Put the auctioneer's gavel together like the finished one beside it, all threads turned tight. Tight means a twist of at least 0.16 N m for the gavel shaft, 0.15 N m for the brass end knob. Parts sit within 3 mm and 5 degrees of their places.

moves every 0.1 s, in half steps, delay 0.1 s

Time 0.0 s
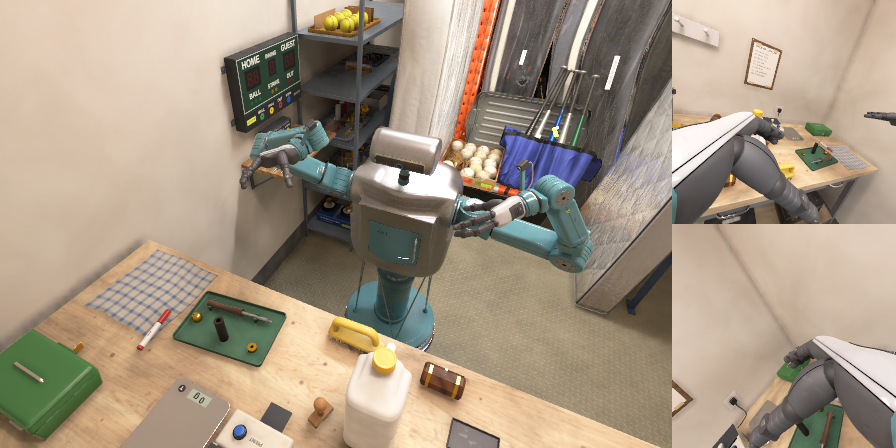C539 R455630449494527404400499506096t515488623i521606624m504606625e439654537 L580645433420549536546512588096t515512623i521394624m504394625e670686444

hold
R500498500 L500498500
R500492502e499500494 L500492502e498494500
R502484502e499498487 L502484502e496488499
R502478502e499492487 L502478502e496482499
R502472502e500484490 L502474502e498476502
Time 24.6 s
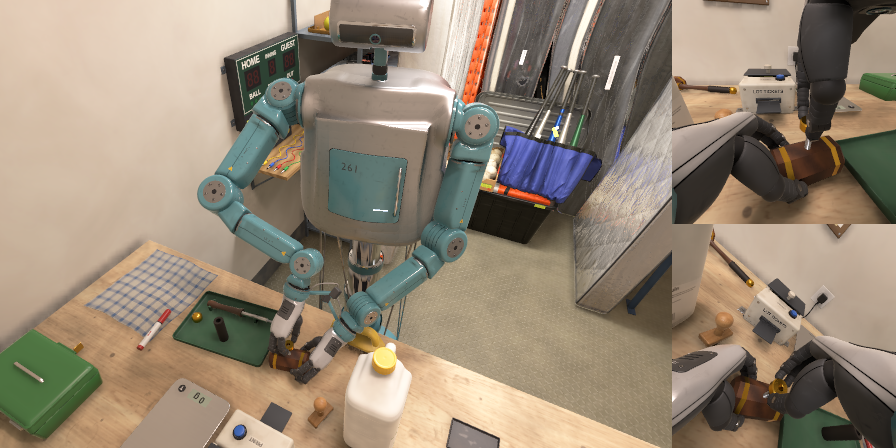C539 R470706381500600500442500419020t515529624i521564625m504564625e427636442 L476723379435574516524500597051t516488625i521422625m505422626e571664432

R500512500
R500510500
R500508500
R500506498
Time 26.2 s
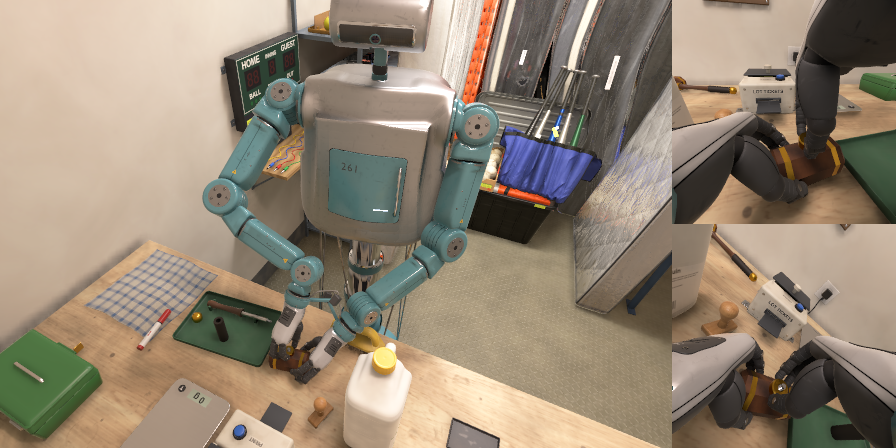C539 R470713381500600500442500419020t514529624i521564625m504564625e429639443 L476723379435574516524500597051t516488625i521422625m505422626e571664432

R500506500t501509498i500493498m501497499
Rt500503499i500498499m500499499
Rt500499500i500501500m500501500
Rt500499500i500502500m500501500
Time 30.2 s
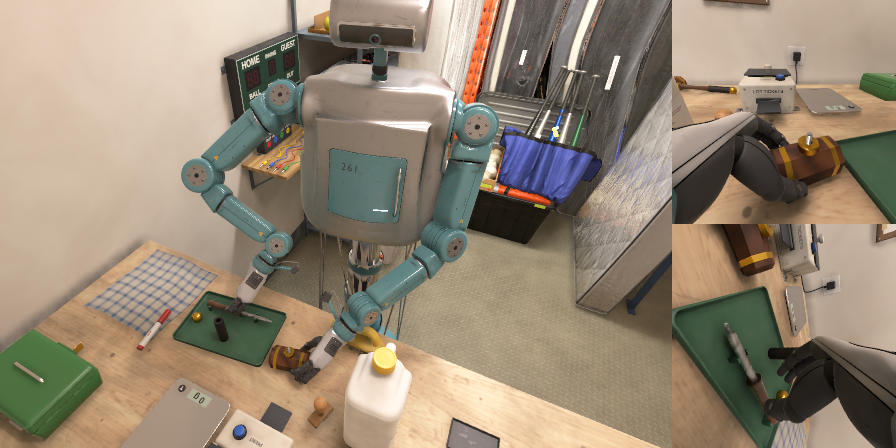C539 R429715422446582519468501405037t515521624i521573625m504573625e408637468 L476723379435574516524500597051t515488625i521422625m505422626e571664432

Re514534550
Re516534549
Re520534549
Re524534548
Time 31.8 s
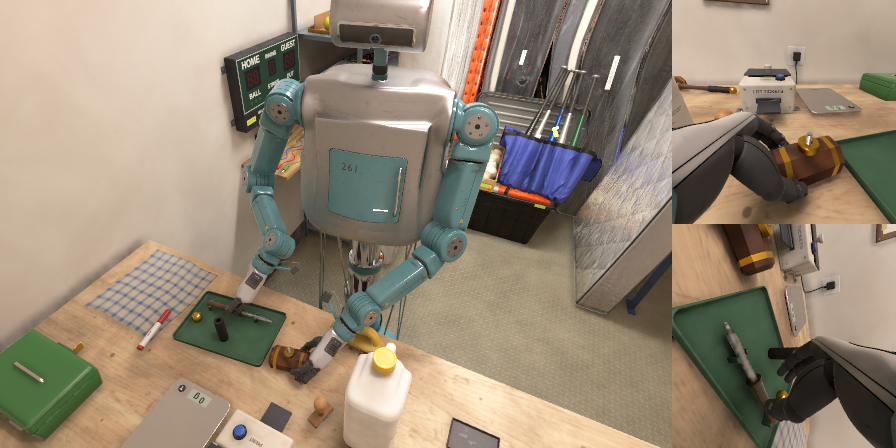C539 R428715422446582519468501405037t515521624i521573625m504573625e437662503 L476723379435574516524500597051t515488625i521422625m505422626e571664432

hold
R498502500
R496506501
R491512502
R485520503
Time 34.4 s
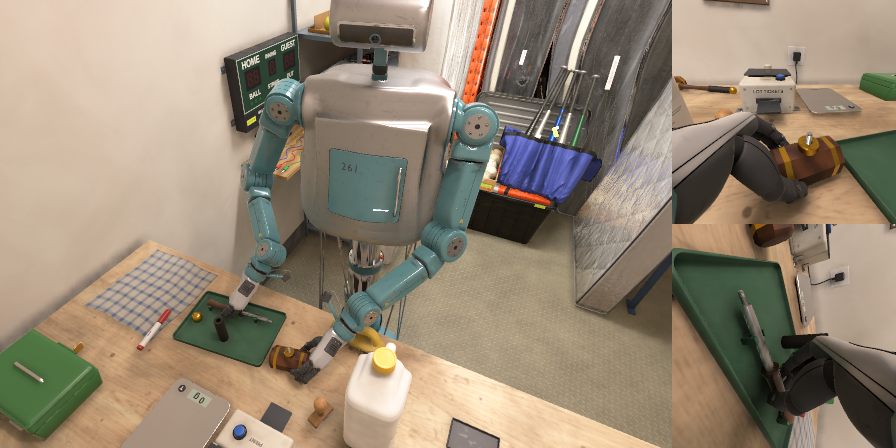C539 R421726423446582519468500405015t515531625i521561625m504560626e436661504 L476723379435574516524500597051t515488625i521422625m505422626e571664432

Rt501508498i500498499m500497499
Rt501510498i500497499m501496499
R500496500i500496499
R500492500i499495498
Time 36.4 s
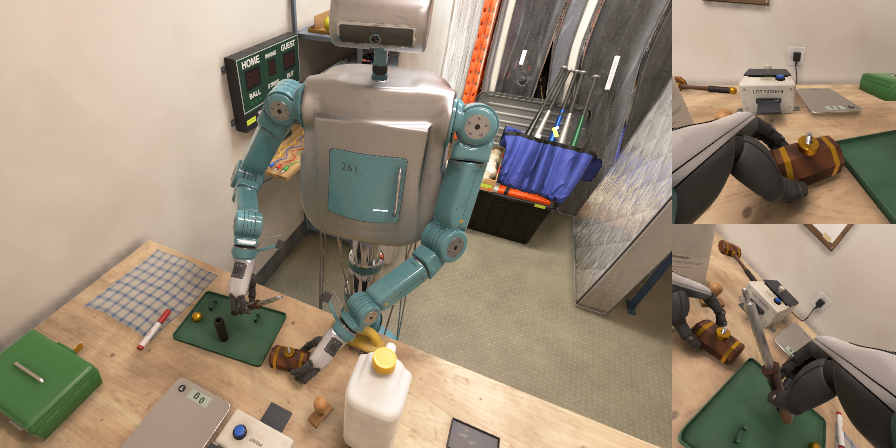C539 R442698405508600498470500405012t516532625i521561625m504559625e429659500 L476723379435574516524500597051t515488625i520422626m505422626e571664432

R534476468489498465500
R534476468489500465500
R534478467490500463500
R534480467490498463500
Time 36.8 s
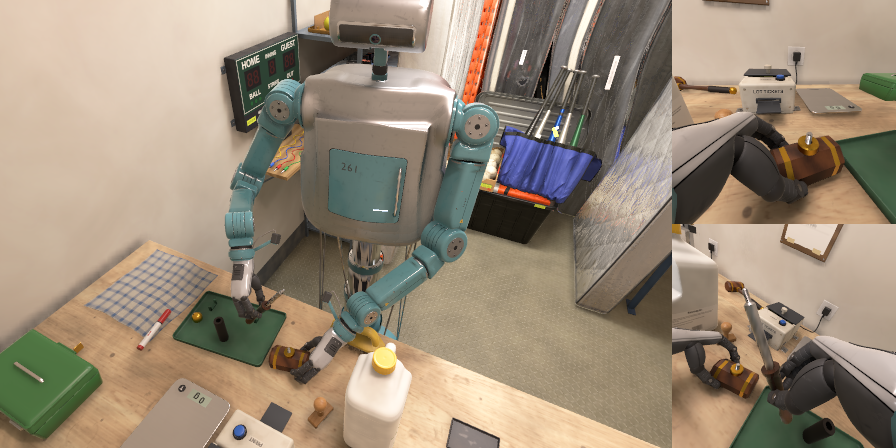C539 R451692397534594490471500404012t516532625i521561625m504559625e430660497 L476723379435574516524500597051t515488625i520422626m505422626e571664432

R534482467489498465500
R536482467489500465500 Lt498484498i500509499
R536486467492500463500
R536488469491498465500
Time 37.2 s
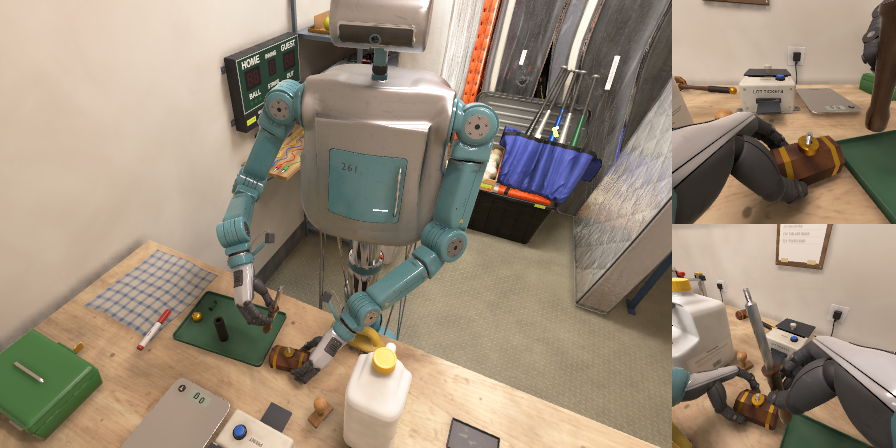C539 R459688390558580483472500404012t516532625i521561625m504559625e432661493 L476723379435574516524500597051t515488625i520422626m505422626e571664432

R531494472490498469500
R526502477493500474500
R518508483496500481500
R510512490496500489500
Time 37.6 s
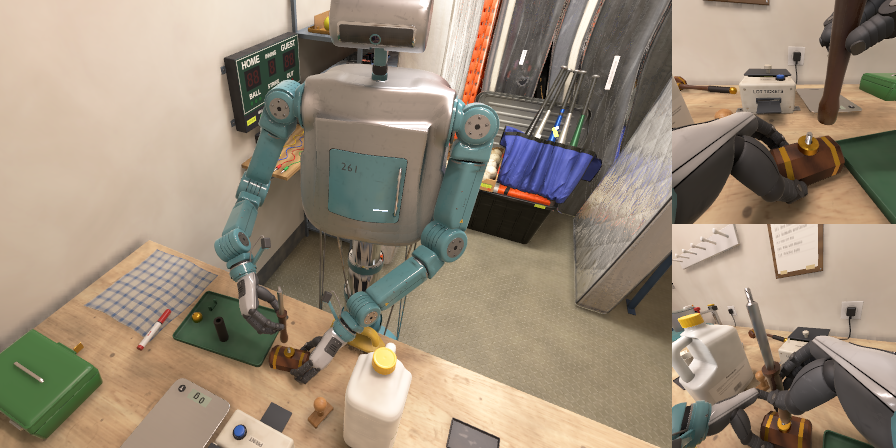C539 R467686383575563479473500404012t516532625i521561625m504559625e435663489 L476723379435574516524500597051t515488625i520422626m505422626e571664432

R505512495m500498500
R502512498
R500508500500500500500
hold
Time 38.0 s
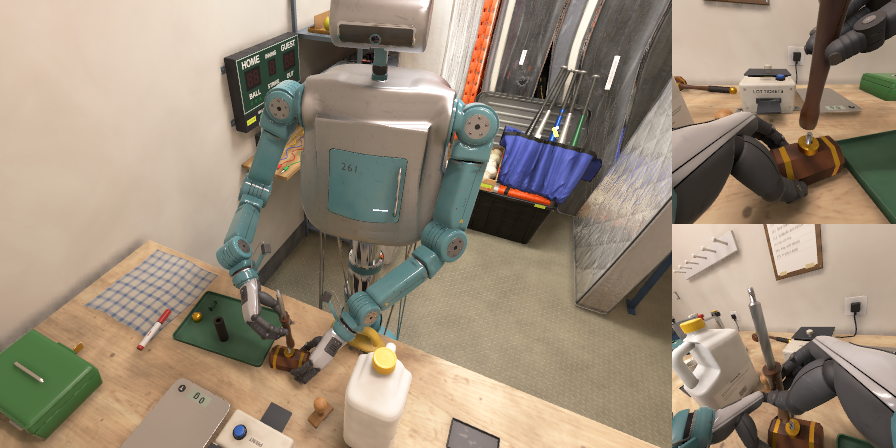C539 R468688382578559478473500404013t516532625i521561625m504559626e437663488 L476723379435574516524500597051t515488625i520422626m505422626e571664432

hold
hold
R498500500500500502500
R496500499501500504500
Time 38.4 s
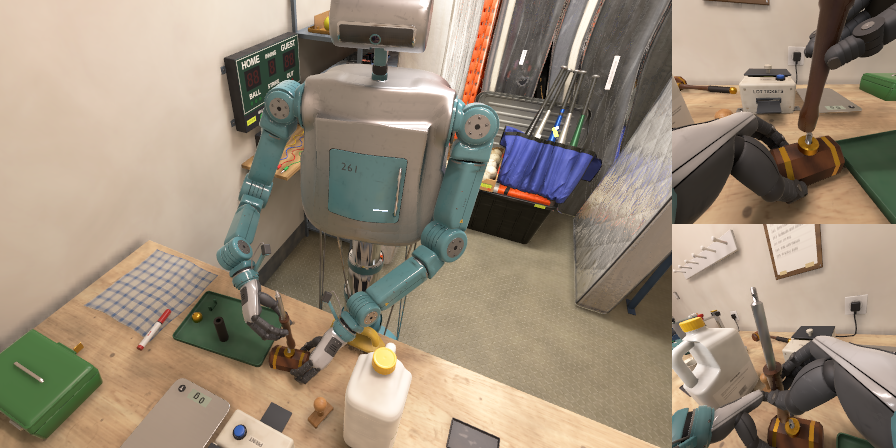C539 R468688382578559478473500404013t516532625i521561625m504559626e437663488 L476723379435574516524500597051t515488625i520422626m505422626e571664432

R494500499501500506500
R496500499501500506500
R498500500
hold
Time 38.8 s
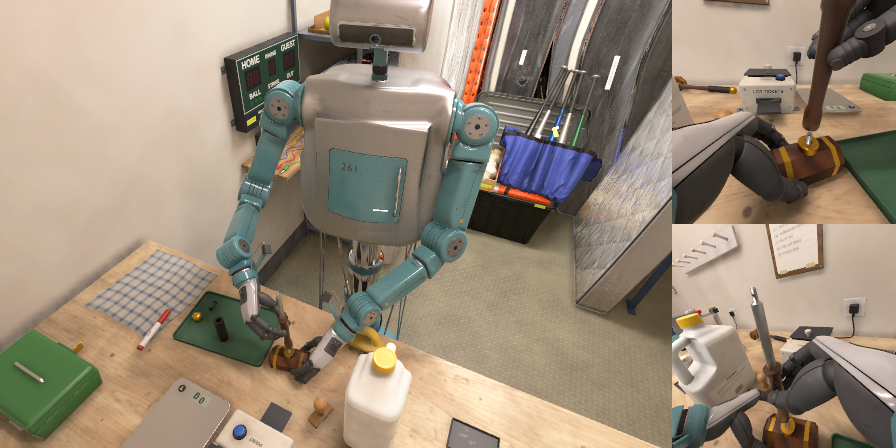C539 R467689382575562478473499404013t516532625i521561625m504559626e436663488 L476723379435574516524500597051t515488625i520422626m505422626e571664432

hold
hold
R498502498
hold
R500504500
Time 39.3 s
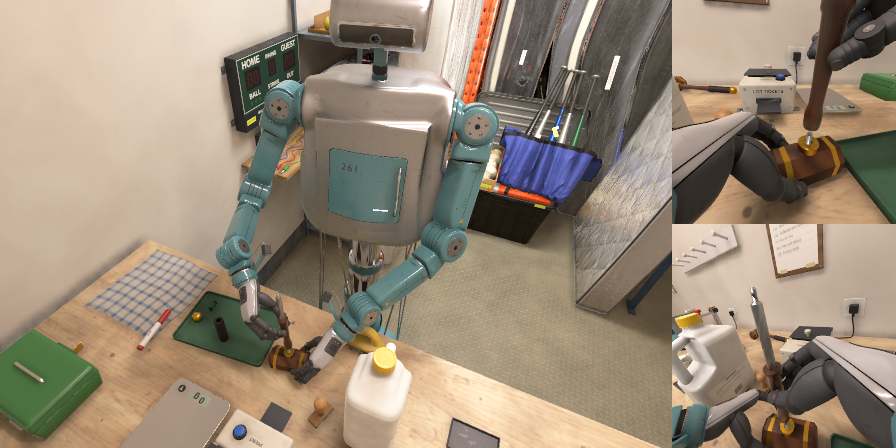C539 R467689382575562478473499404013t516532625i521561625m504559626e436663488 L476723379435574516524500597051t515488625i520422626m505422626e571664432

R500506500m500497498
R500508500
R500508500
R500510500
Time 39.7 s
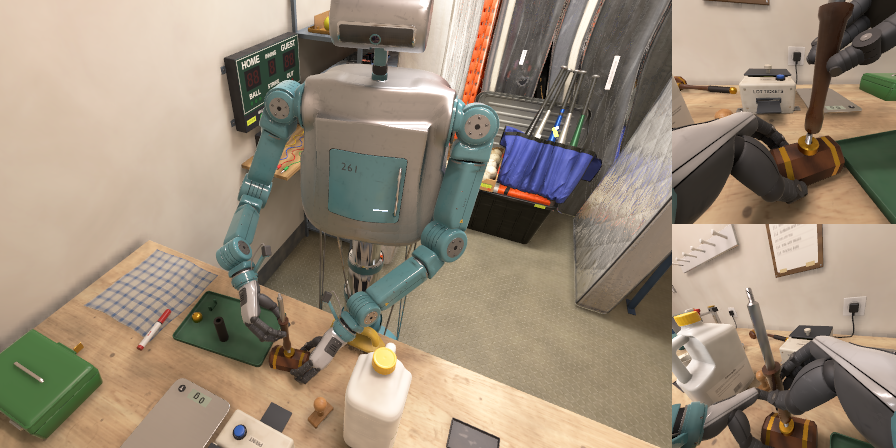C539 R467690382575562478473499404012t516532625i521561625m504559625e437663488 L476723379435574516524500597051t515488625i520422626m505422626e571664432

R500512500
R500510500 Li501509498m499505499
R500508500
R500508500
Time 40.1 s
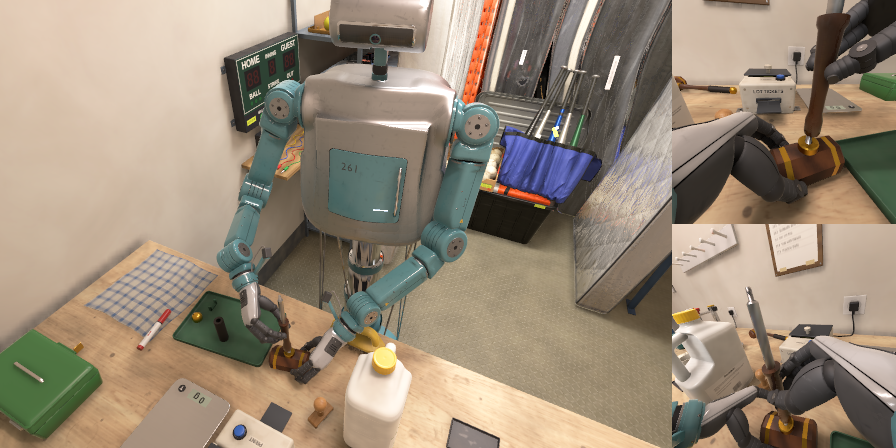C539 R467692382575562478473499404012t517532625i521561625m504559625e437663488 L476723379435574516524500597051t515488625i521422625m505422626e571664432

hold
hold
R500502500
R500500500
R500494500
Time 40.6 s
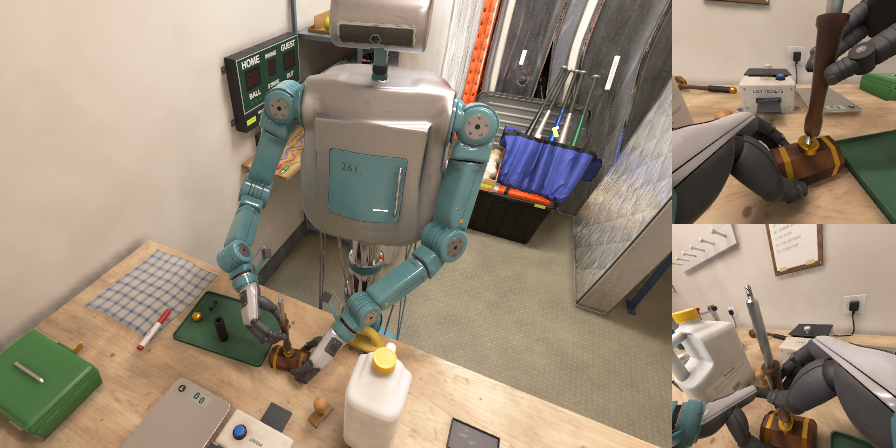C539 R467692382575562478473499404012t517532625i521561625m504558625e437663488 L476723379435574516524500597051t515487625i522422625m505422626e571664432

R500490500
R500486500500500502500
R500486500
R500488500
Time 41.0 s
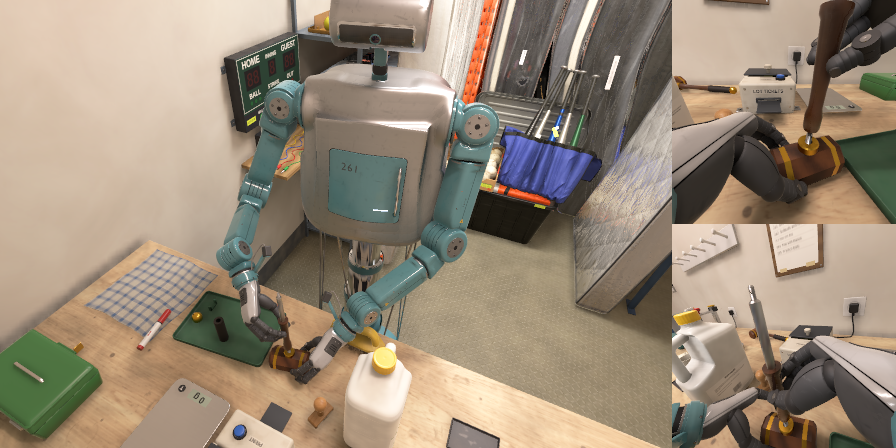C539 R467690382575563478473499404012t516532625i521561625m504559625e437663488 L476723379435574516524500597051t515487625i522422625m505422626e571664432

hold
R498496500
hold
hold
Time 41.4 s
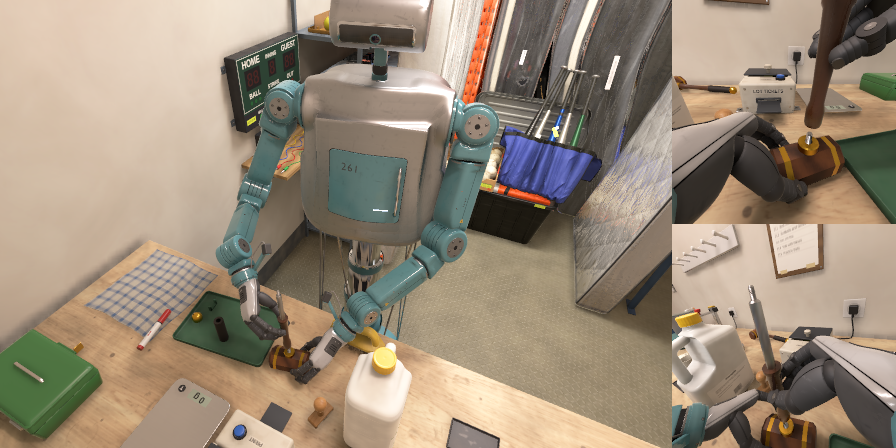C539 R467688382575563478473499404012t516532625i521561625m504559625e436663488 L476723379435574516524500597051t515487625i522422625m505422626e571664432

hold
R502502498
hold
R500504500
R500506500
R502508500
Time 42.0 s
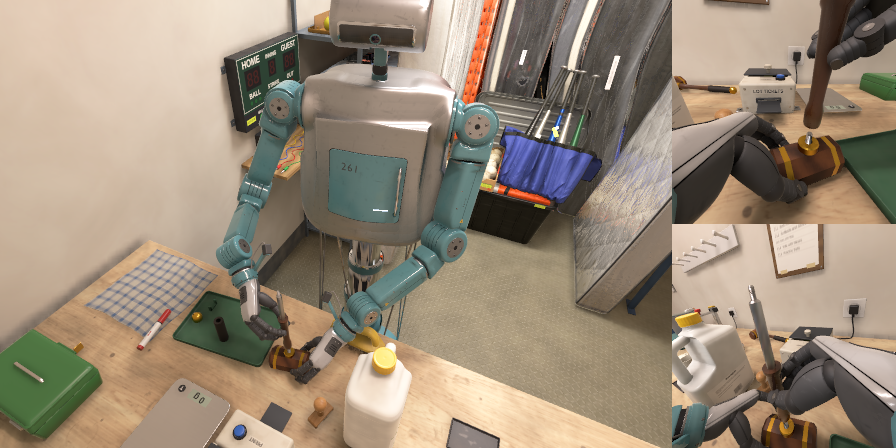C539 R467689382575563478473499404012t516532625i521561625m504559625e436663488 L476723379435574516524500597051t515487625i522422625m505422626e571664432

R502510500
R502512500
R500512500
R500510500
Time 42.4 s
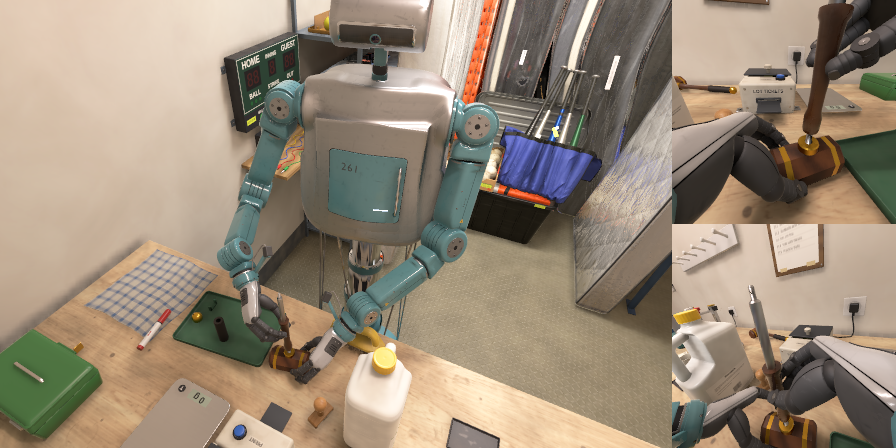C539 R467691382575563478473499404012t516532625i521561625m504559625e437663488 L476723379435574516524500597051t515487625i522422625m505422626e571664432

R500508500
R500506500
R498504500
hold
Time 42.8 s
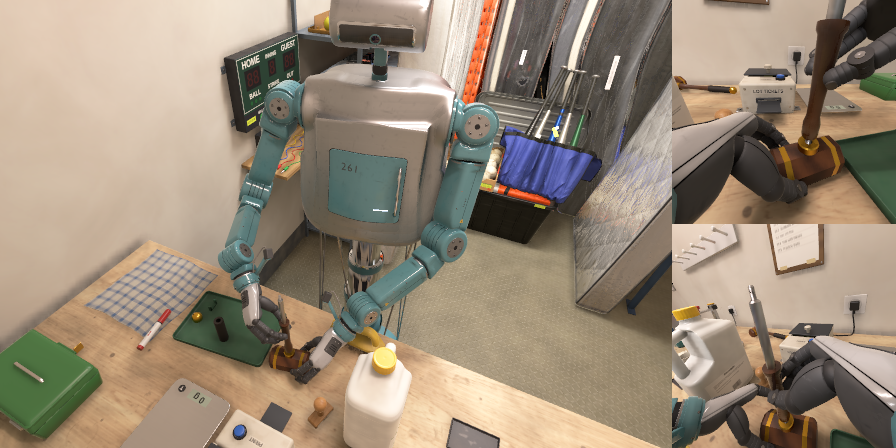C539 R468693382575563478473499404012t516532625i521561625m504559625e437663488 L476723379435574516524500597051t515487625i522422625m505422626e571664432

hold
hold
R500500498 Lt499485498i499509499
R502502498502500500500
R502504500502500502500
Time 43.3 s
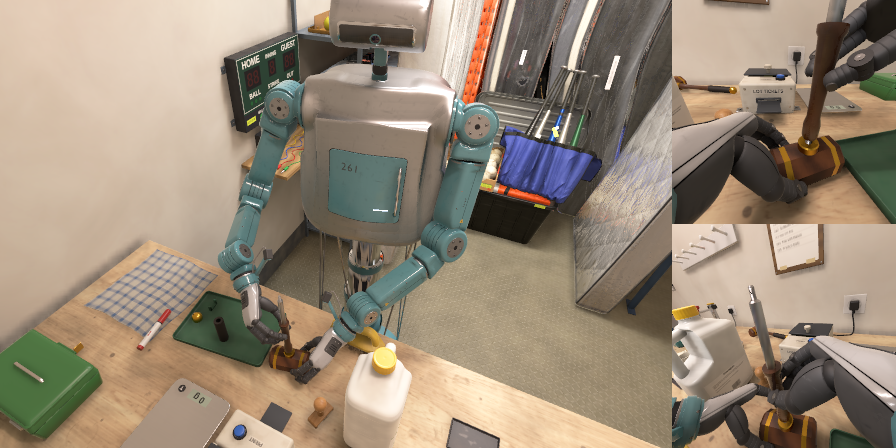C539 R467693382575563478473499404012t516532625i521561625m504559625e437663488 L476723379435574516524500597051t515488625i521422625m505422626e571664432

R502504500t499508498m500498500
R502502500502500502500
R500502498t499506498i500496499m500499500
Rt500502499i500499499
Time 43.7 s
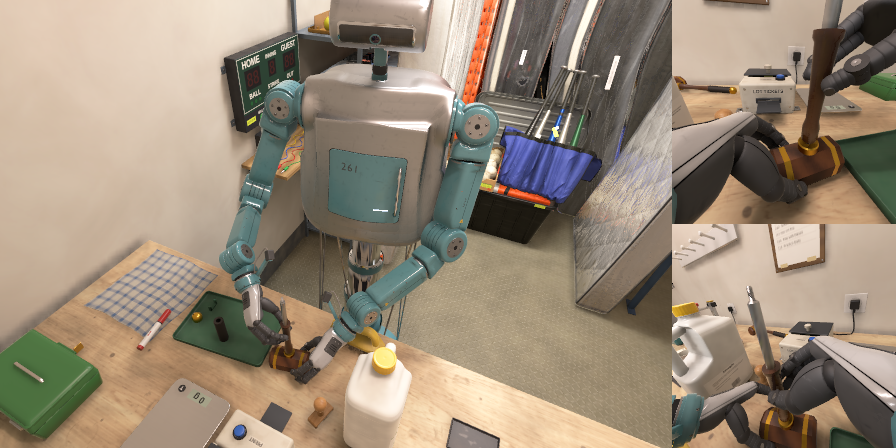C539 R468694382574564479473500404012t515533625i521561625m504559626e437664488 L476723379435574516524500597051t515487625i521422625m505422626e571664432

Rt501499500i500501500m500500499
Rt501499500m500501499
Rt500498500i500502500m500502500
Rt500498500i500503500m500503500
Rt500495500i500506500m500507500
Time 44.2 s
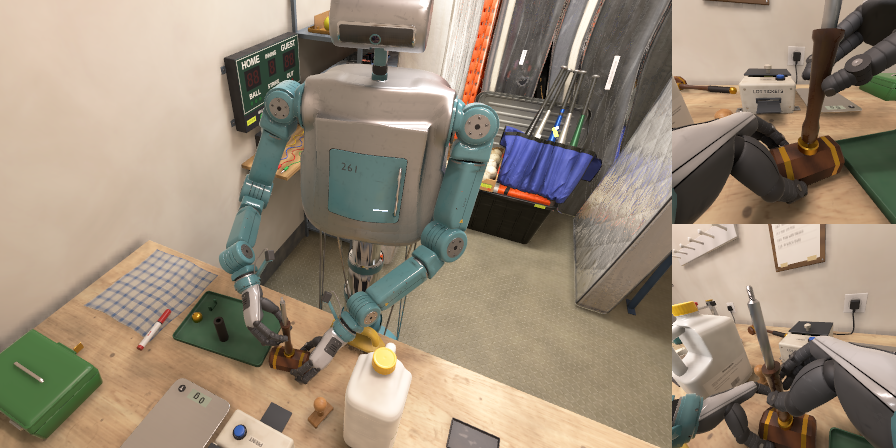C539 R468694382574564479473500404016t516530625i521563625m504560625e437664488 L476723379435574516524500597051t515487625i521422625m505422626e571664432

Rt500491500i500510500m500512500
Rt499492500i500508500
hold
hold
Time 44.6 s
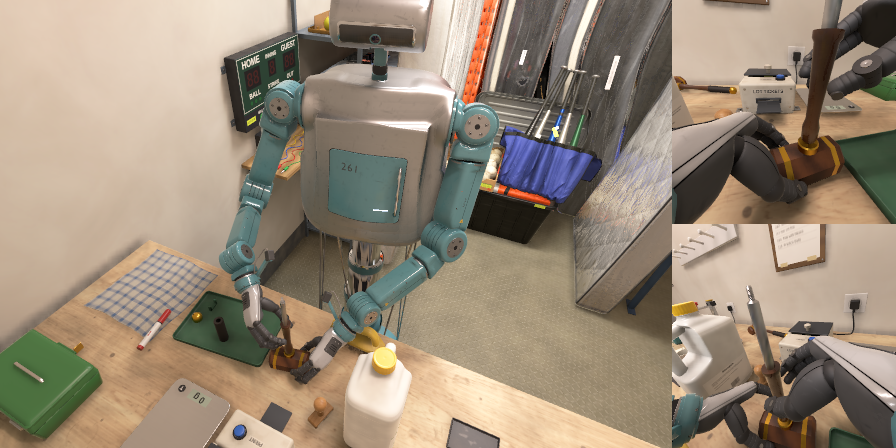C539 R468694382574564479473500404035t515522625i521572625m504572625e437664488 L476723379435574516524500597051t515487625i521422625m505422626e571664432

Rm500501500
hold
R496498501
R489494504
R478488507
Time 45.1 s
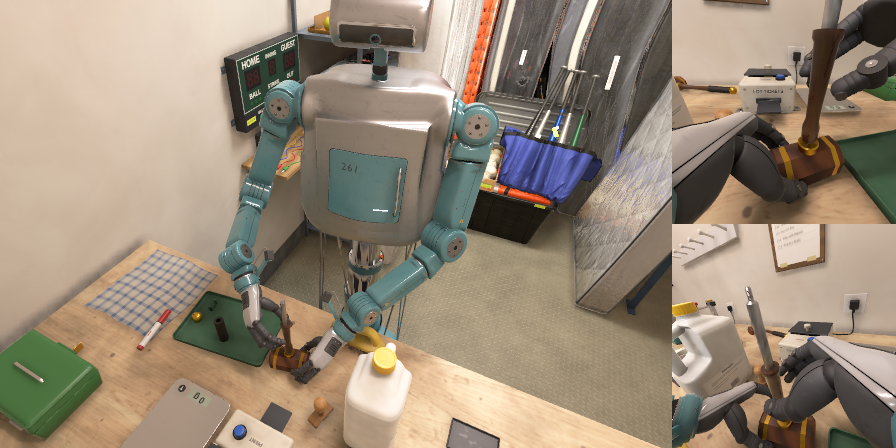C539 R467694382574564479473500404037t515521625i521573625m504573625e437664488 L476723379435574516524500597051t515487625i521422625m505422626e571664432

R467482509500502500500t500498500i500502500m500502500
R455476517500506498500t500494500i500506500m500506500
R445468525499510496500
R435466533499516496500
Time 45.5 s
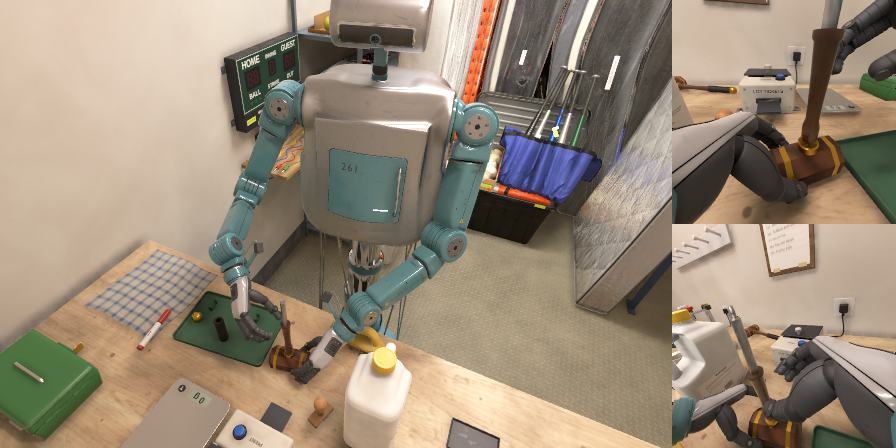C539 R459689385573564477470500405044t515517625i521577625m504577625e433662491 L476723379435574516524500597051t515487625i521422625m505422626e571664432

R428472539499522496500
R423484544497526495500
R420496548497526493500
R420514548497526493500
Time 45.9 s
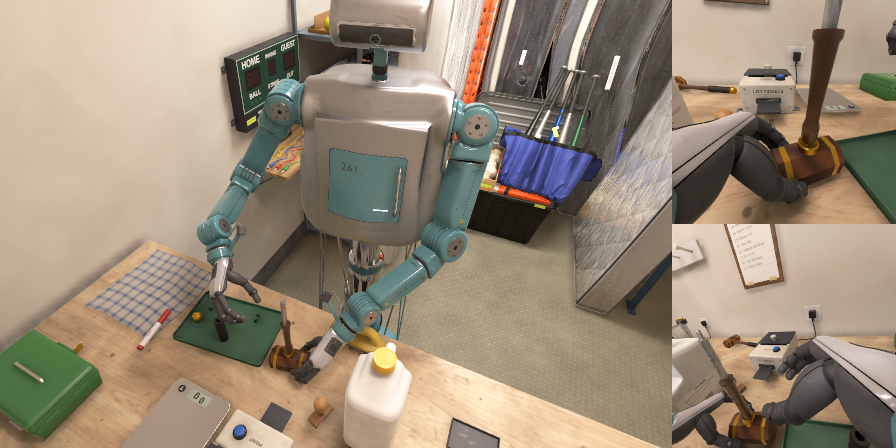C539 R443684394571561463454500411049t515515625i521579625m504579625e429658503 L476723379435574516524500597051t515487625i521422625m505422626e571664432

R425532545497526495500
R429548542497524495500
R432558540497524495500
R437568537497522495500
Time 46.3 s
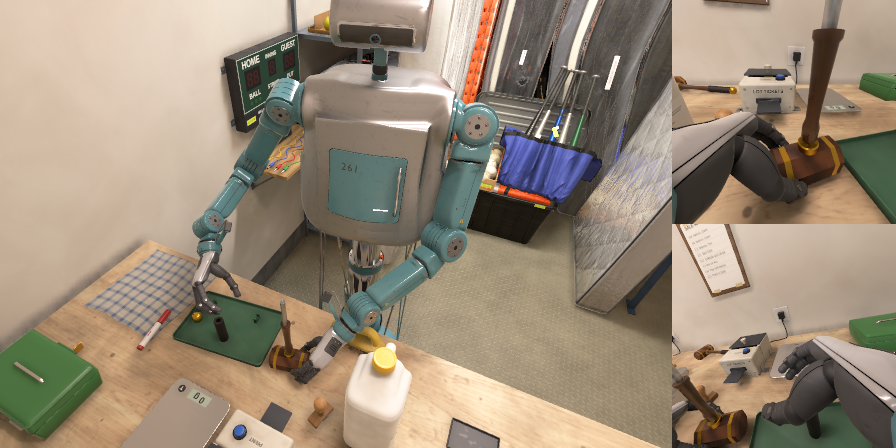C539 R427691404565557449439500421049t515515625i521579625m504579625e430656515 L476723379435574516524500597051t515487625i521422625m505422626e571664432

R444574533497520497500
R456574525498518498500
R466568517498514498500
R479556510498510500500
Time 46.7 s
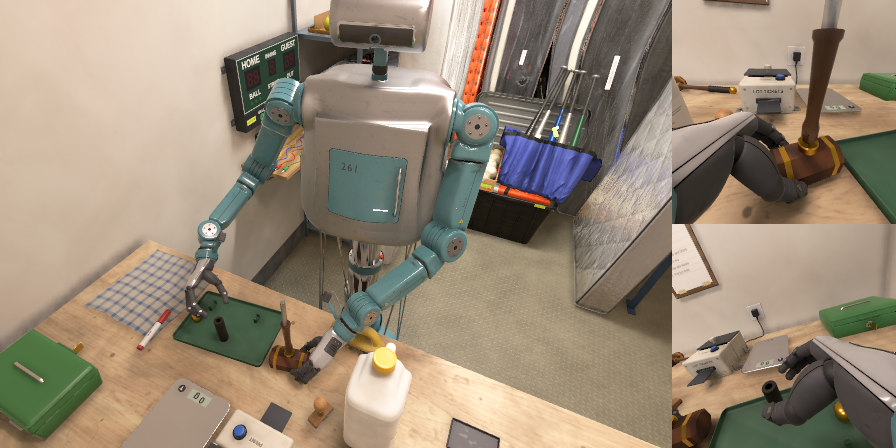C539 R415706410559554439428500431049t515515625i521579625m504579625e437658516 L476723379435574516524500597051t515487625i521422625m505422626e571664432

R489544502500506500500
R499528496500504500500
R504514493
hold
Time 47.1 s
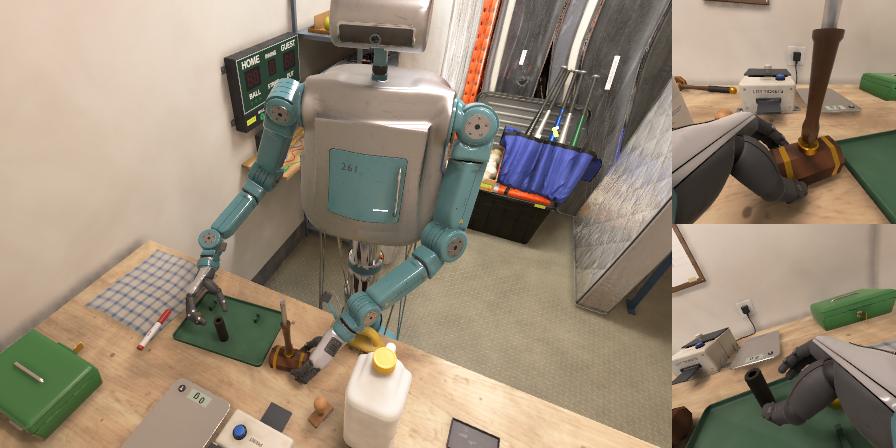C539 R413715410556552436425500434049t515515625i521579625m504579625e442662511 L476723379435574516524500597051t515487625i521422625m505422626e571664432

hold
hold
R501504496
R504508491
R510512484
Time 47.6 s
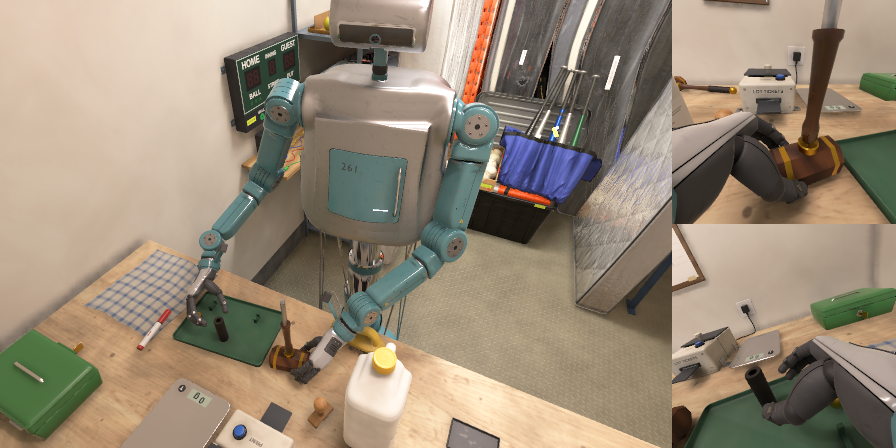C539 R414715410556553436425500434049t515515625i521579625m504579625e442663510 L476723379435574516524500597051t515487625i521422625m505422626e571664432

R513514480
R515518479
R517518477
R516516481
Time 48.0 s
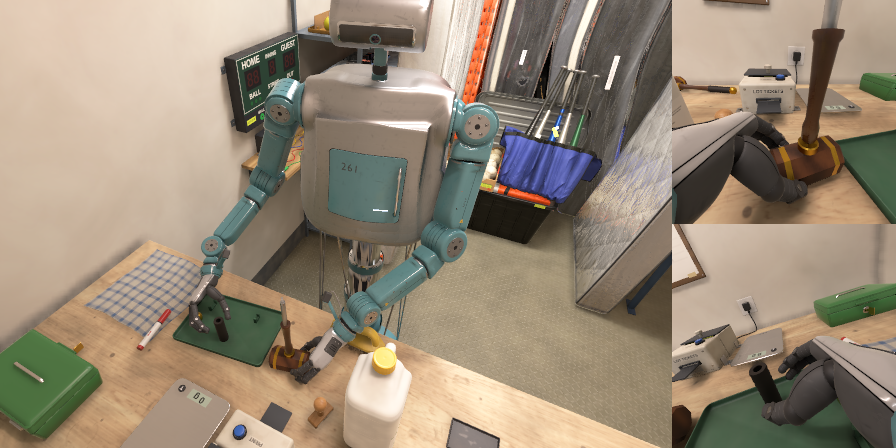C539 R416718406556553436425500434049t515515625i521579625m504579625e444664506 L476723379435574516524500597051t515487625i521422625m505422626e571664432

R511512486
R508508492
hold
hold
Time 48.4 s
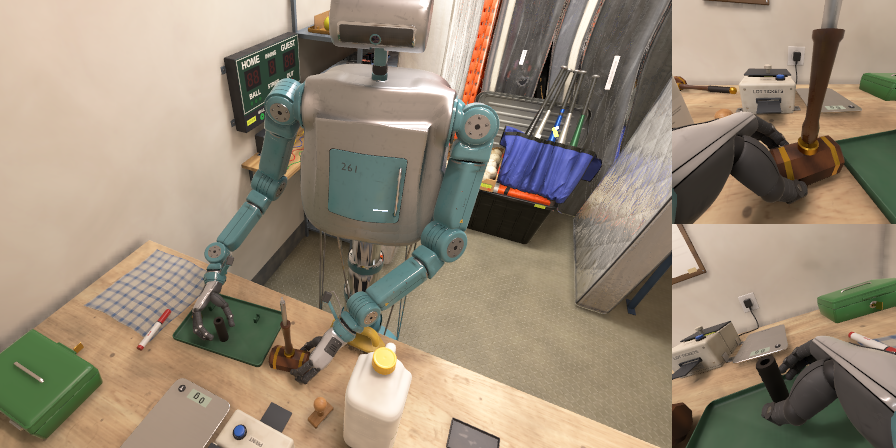C539 R419721402556553436425500434049t515515625i521579625m504579625e446666503 L476723379435574516524500597051t515487625i521422625m505422626e571664432

R500500500t500505500i500497500m500497500
Rt500510500i500492500m500492500
Rt500514500i500488500m500488500
Rt500512500i500488500m500488500
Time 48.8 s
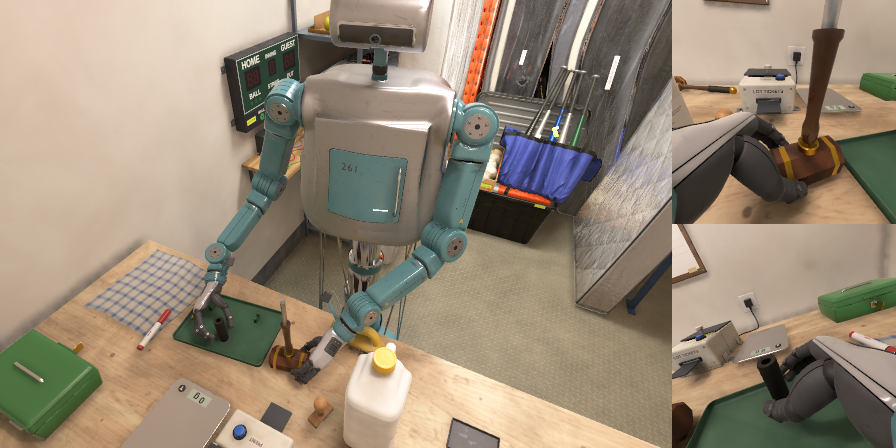C539 R419721402556553436425500434042t515519625i521576625m504576625e446666503 L476723379435574516524500597051t515487625i521422625m505422626e571664432

Rt500511500i500488500m500488500
Rt500503499i500498500m500499500
Rt501508497i499497498m500499498
Rt501515495i499494497m500498498 Lt498484498
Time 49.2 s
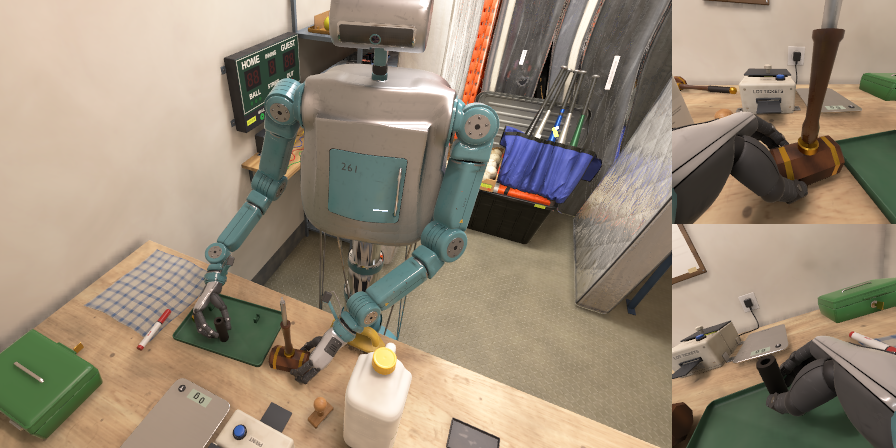C539 R419721402556553436425500434022t515528625i521565626m504566626e446666503 L476723379435574516524500597051t515487625i521422625m505422626e571664432

Rt501515495i499492497m500496498
R500496498i500491498m500494499
R500492498m501494498
R498486500
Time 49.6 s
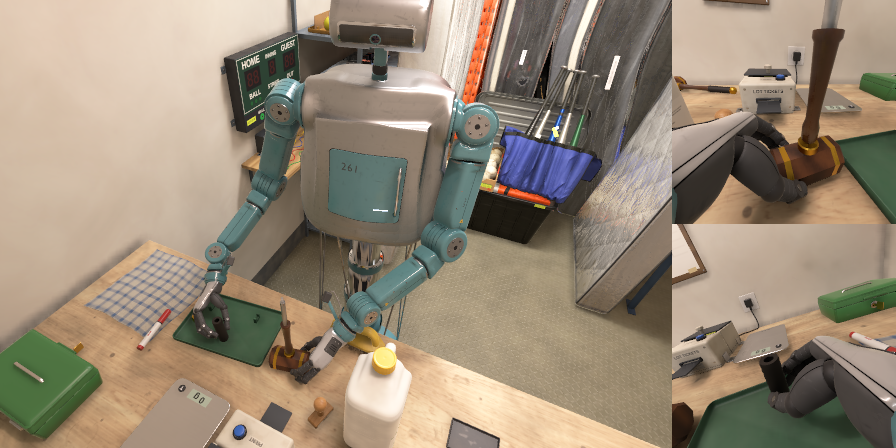C539 R419720402556553436425500434020t515531624i521566625m504566625e446666503 L476723379435574516524500597051t515487625i521422625m505422626e571664432

R498478500
R502468498
R507458495500498500500
R514446493500494500500
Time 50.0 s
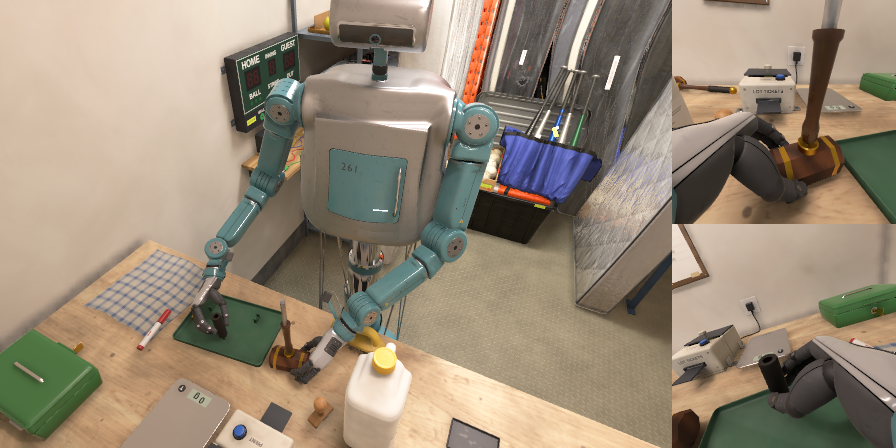C539 R419715402556553436425500434020t515530624i521565625m505566625e444664506 L476723379435574516524500597051t515487625i521422625m505422626e571664432

R524434491500492500500
R534418487500488500500
R541410482500486500500e479486514
R546406479500484500500e489494502
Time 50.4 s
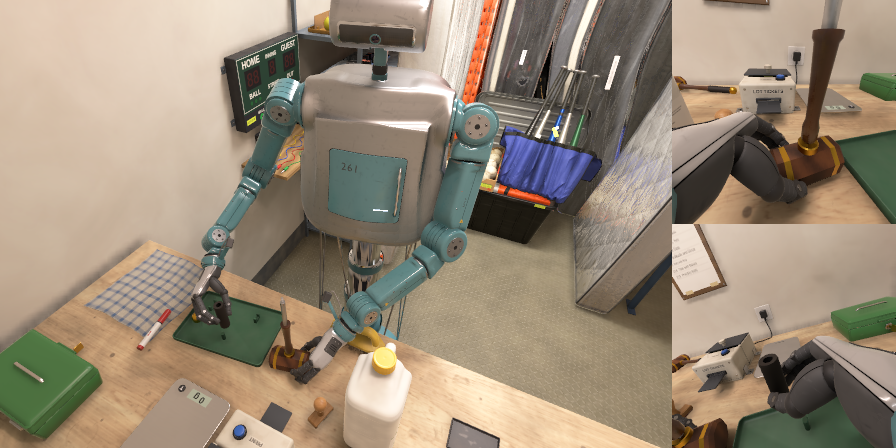C539 R425699400560554441430499429020t515530624i521565625m505566625e437660512 L476723379435574516524500597051t515487625i521422625m505422626e571664432

R548406478500484498500
R548406476500482498500
R550408476500482500500
R555410475500482500500
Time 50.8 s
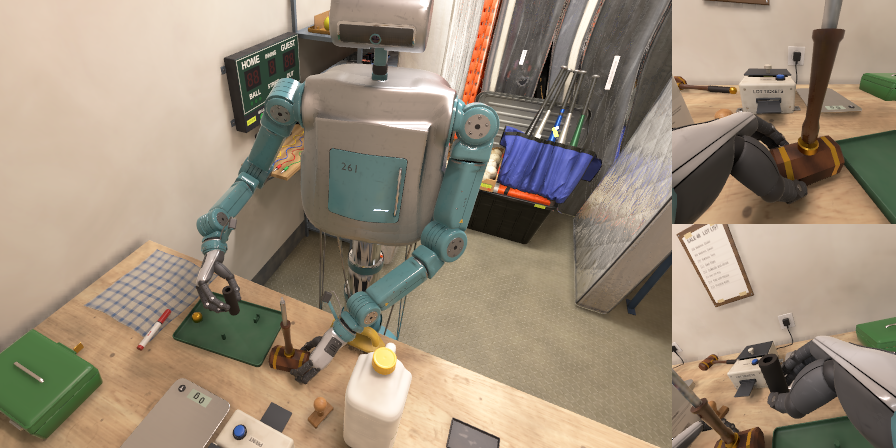C539 R435681396566554448438500422020t515530624i521565625m505566625e434659511 L476723379435574516524500597051t515487625i521422625m505422626e571664432

R557412474500480500500
R561414473500478500500
R564418471500478500500
R568424470500476500500
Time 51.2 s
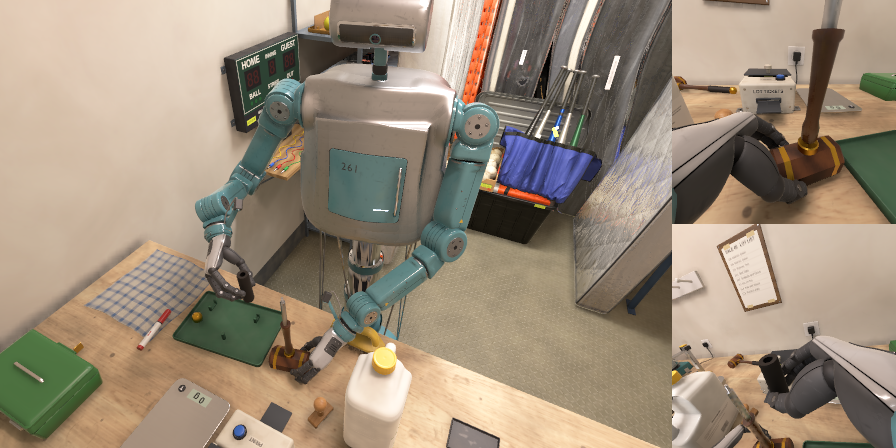C539 R449660390574554460452500412020t515530624i521565625m505566625e429659501 L476723379435574516524500597051t515487625i521422625m505422626e571664432

R570432468500476500500
R564448471500478500500
R555466475500480500500
R541484482500486500500
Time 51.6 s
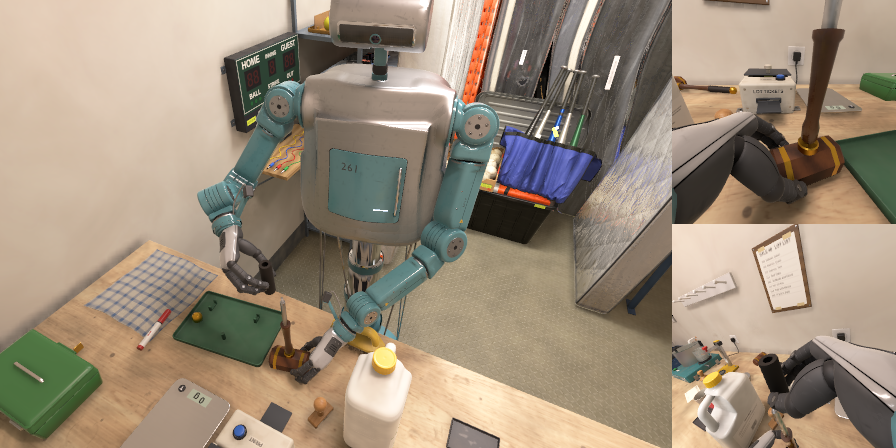C539 R463647384579555473467500406020t515530624i521565625m505566625e426657485 L476723379435574516524500597051t515487625i521422625m505422626e571664432

R525500489500490500500
R511508494
R502508498
R498506500
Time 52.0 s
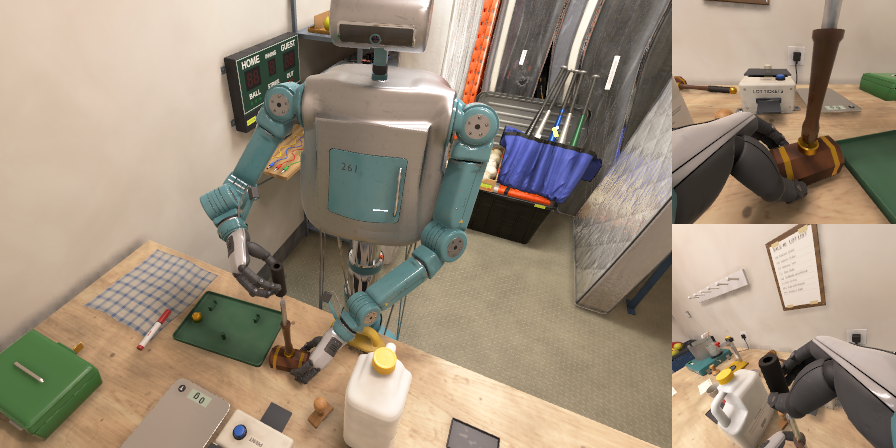C539 R468647382581555478473500404020t515530624i521565625m505566625e426657479 L476723379435574516524500597051t515487625i521422625m505422626e571664432

hold
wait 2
R500502500
R500504500498500502500
R502506502
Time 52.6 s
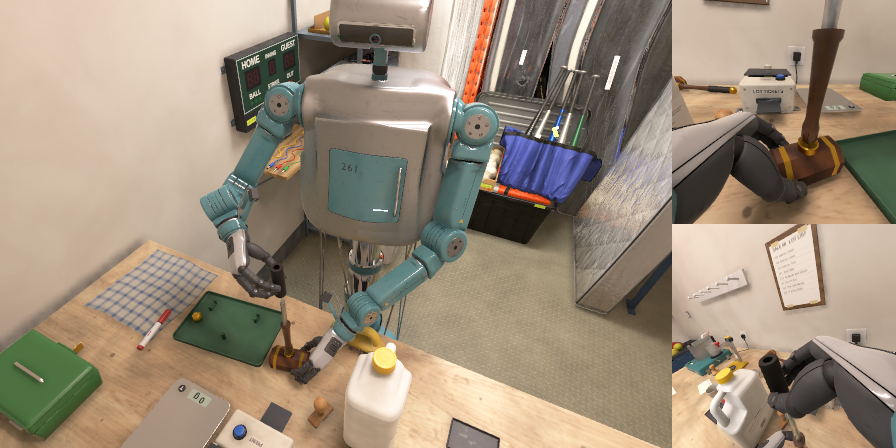C539 R468647382581555478473500404020t515530624i521565625m505566625e426657479 L476723379435574516524500597051t515487625i521422625m505422626e571664432

R502508502496500501500
R502512502496500501500
R500516502498500502500
R500518500
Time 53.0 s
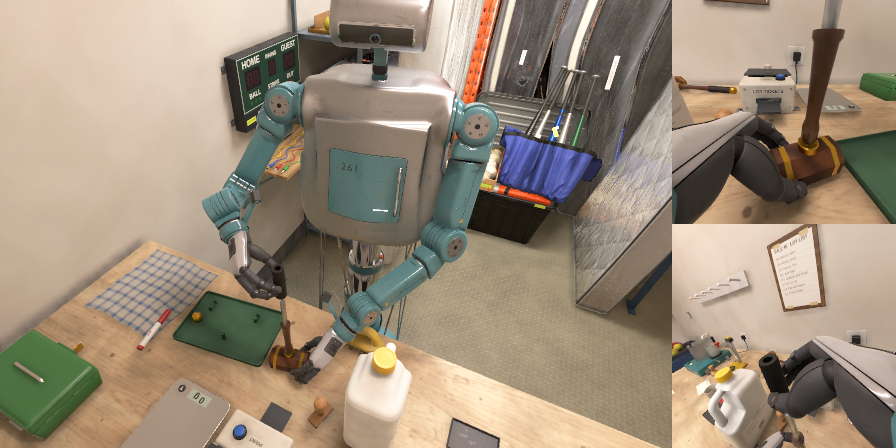C539 R468649382580555476473497404020t515530624i521565625m505566625e427658481 L476723379435574516524500597051t515487625i521422625m505422626e571664432

R500518498
R500518500
R500520500
R500518500
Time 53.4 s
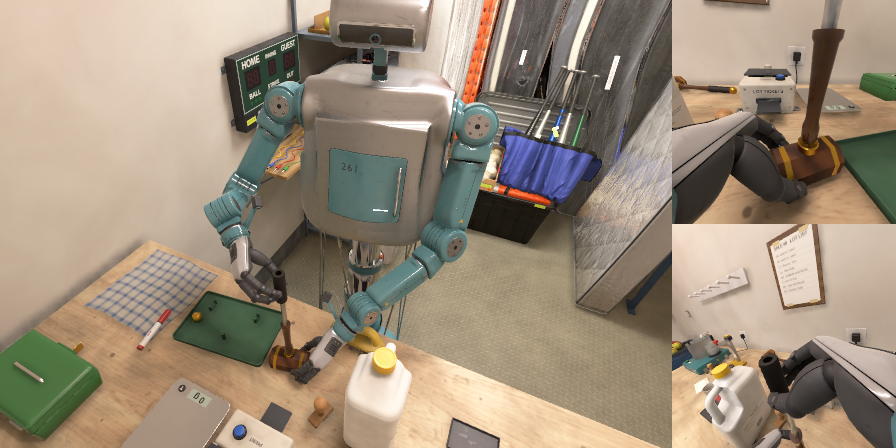C539 R468653382580555476473497404020t515530624i521565625m505566625e428658483 L476723379435574516524500597051t515487625i521422625m505422626e571664432

R500516500
R500512500
R500508498
hold
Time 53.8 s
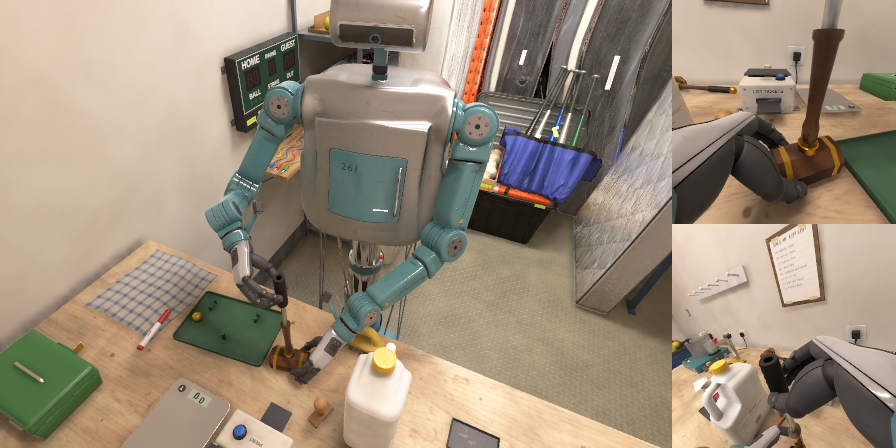C539 R468657382580555476473497404020t515530624i521565625m505566625e429659485 L476723379435574516524500597051t515487625i521422625m505422626e571664432

hold
hold
R500506500
R500512500t502513497i499491497m500495498
R500524500
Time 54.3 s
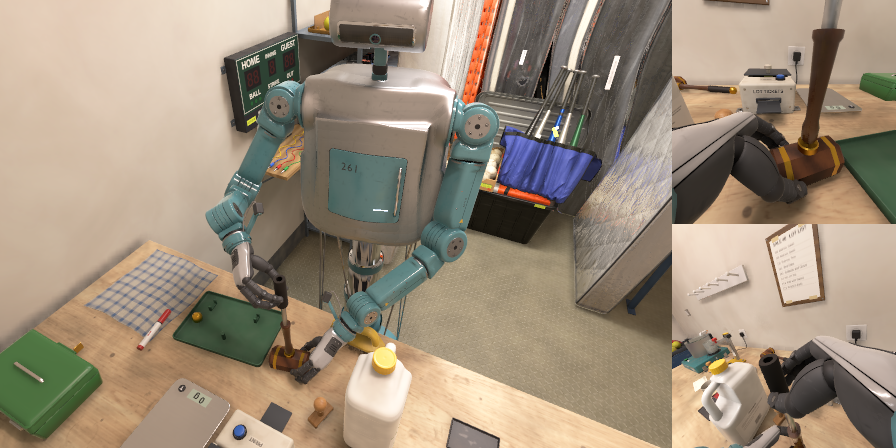C539 R468657382580556476473497404020t515530624i521565625m505566625e429659485 L476723379435574516524500597051t515487625i521422625m505422626e571664432

R500534500
R500542500e515510514
R500548500
R498546500
